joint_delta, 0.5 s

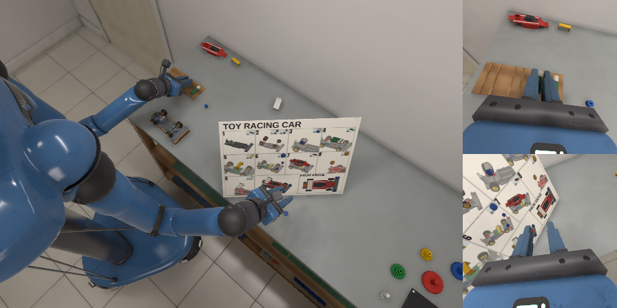R joints 61 3 132 36 -90 149, 406 -531 150, 79 -21 -57, -26 -97 1, 31. L joints -24 2 111 157 60 25, 590 71 42, 83 0 -55, 0 -100 0, 13. Torso joints 557. Base. Camera 113 -594 1002, 32 29 -90, 64 -76 -2

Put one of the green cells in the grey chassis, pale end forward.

L461413545317322652488 B500500500
